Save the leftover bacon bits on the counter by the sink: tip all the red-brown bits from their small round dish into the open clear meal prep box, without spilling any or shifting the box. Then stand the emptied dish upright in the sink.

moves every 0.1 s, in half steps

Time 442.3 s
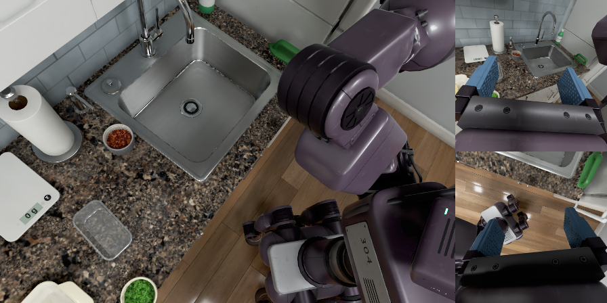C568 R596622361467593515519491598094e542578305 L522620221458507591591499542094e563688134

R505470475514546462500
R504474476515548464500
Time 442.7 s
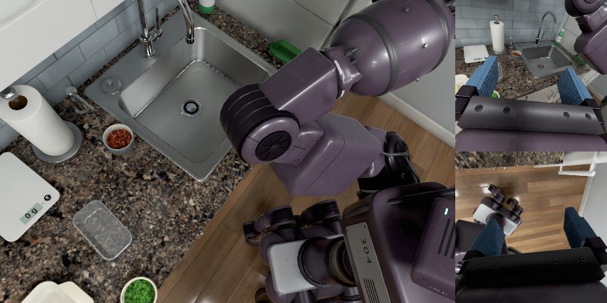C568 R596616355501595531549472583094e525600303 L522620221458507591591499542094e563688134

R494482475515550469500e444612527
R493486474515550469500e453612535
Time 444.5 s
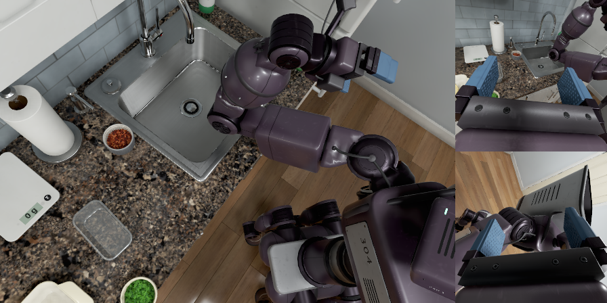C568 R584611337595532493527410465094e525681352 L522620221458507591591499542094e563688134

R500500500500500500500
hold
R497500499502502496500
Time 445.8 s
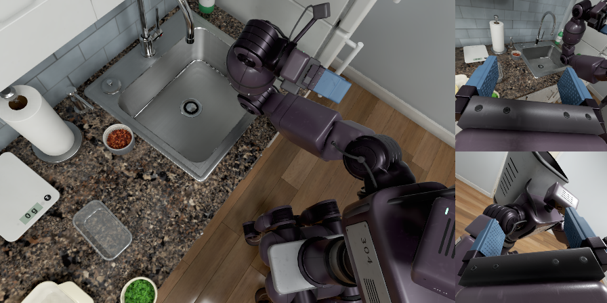C568 R569612329586497448460432439094e551694377 L523620221458507591591499542094e563688134

R449512483525536465500
R447514484522534464500
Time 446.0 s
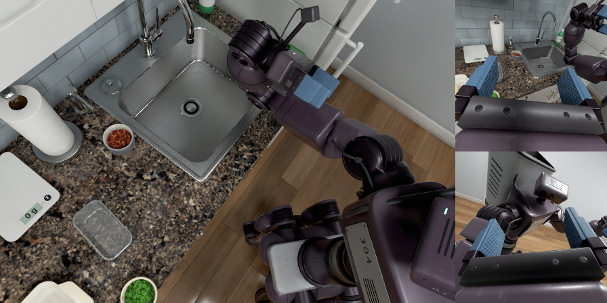C568 R563613327577491437444444439094e557694383 L522620221458507591591499542094e563688134

R443516485522534464500
R437518484524536463500e561482546
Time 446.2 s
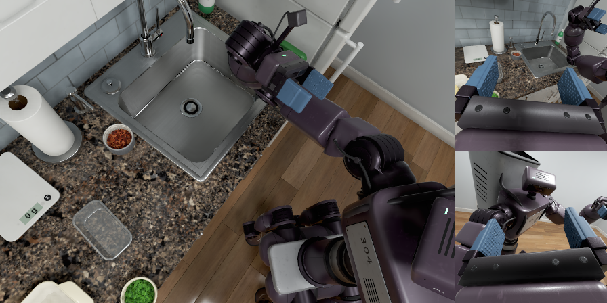C568 R557614326567487427429458443094e563694387 L522620221458507591591499542094e563688134

R433522484523536462500e561476546
R429526486521536463500
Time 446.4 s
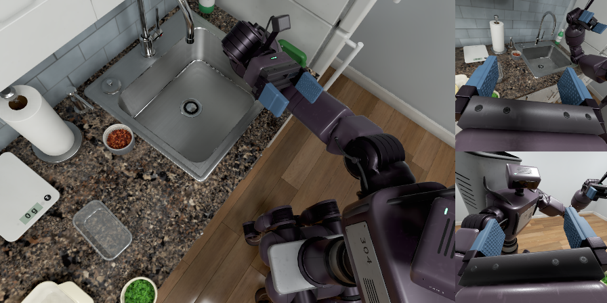C568 R550617324554485417417474451094e570691392 L522620221458507591591499542094e563688134

R425530487519536464500
R420534487518536462500
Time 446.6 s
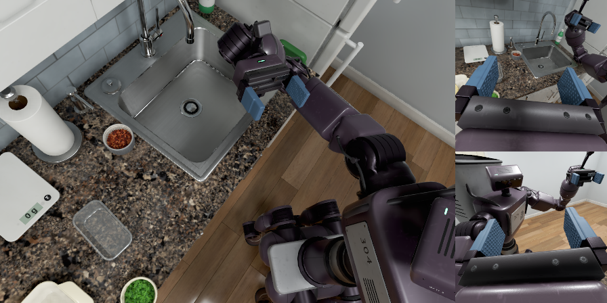C568 R541620322540485410409489461094e575689395 L522620221458507591591499542094e563688134

R416538488517536463500
R411544488515538464500e533462526
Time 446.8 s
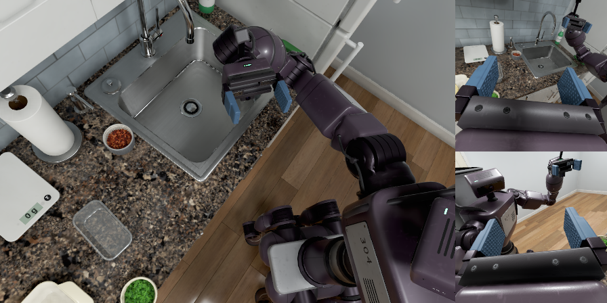C568 R532624321526486404404504473094e579686398 L522620221458507591591499542094e563688134

R405550490512540464500
R403554494511542465500
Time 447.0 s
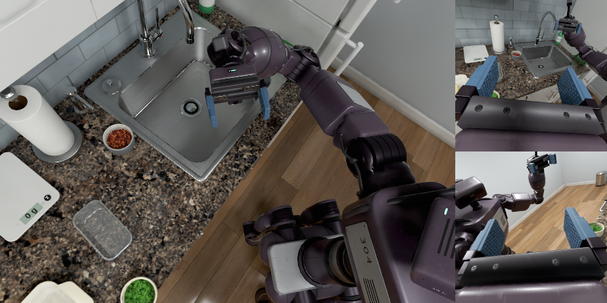C568 R522629320510488401403519488094e582681401 L522620221458507591591499542094e563688134

R401556495510542467500
R402560496507542470500
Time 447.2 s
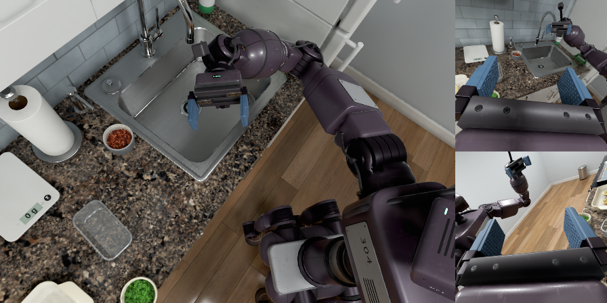C568 R511635319493491401405531504094e583678402 L522620221458507591591499542094e563688134

R404562498503544472500
R403564501503544475500
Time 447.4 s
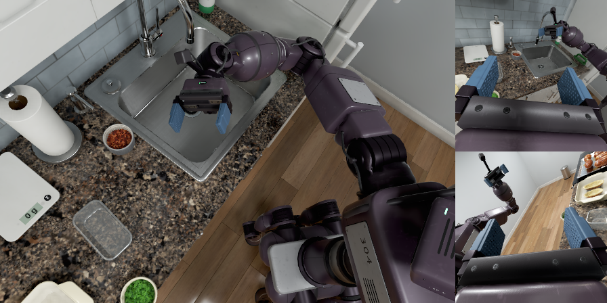C568 R501642319477494403411541519094e583675403 L522620221458507591591499542094e563688134

R403564505501544476500
R404566507499546477500
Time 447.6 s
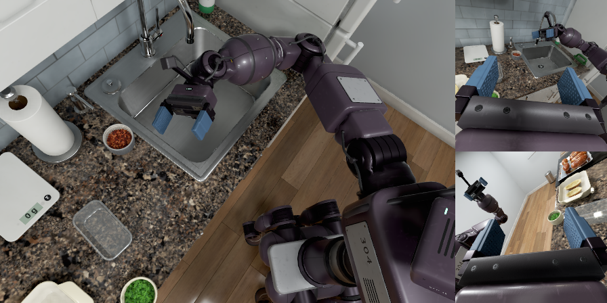C568 R490649319462498408419549532094e581672403 L522620221458507591591499542094e563688134

R406568509499548479500
R411568510498548482500
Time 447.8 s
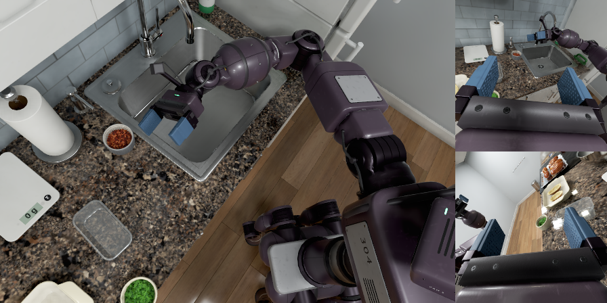C568 R480656320446501416430556545094e579669403 L522620221458507591591499542094e563688134

R418568510498548482500
R428564511501546483500
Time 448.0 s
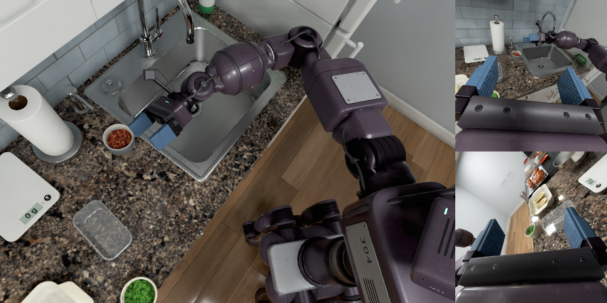C568 R471664321433504426443561556094e575664402 L522620221458507591591499542094e563688134

R441554512501540487500
R450548511502534489500e460444486
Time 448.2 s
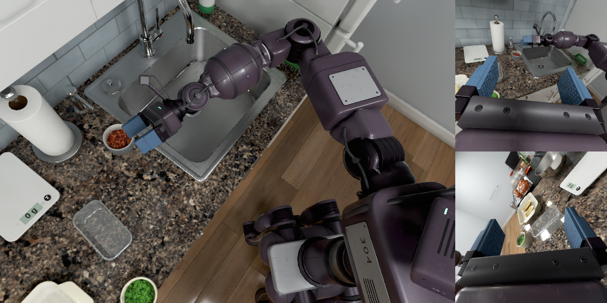C568 R464670322423508437455563564094e571657401 L522620221458507591591499542094e563688134

R454548510504534488500e458456482
R454550510506538487500e455466479
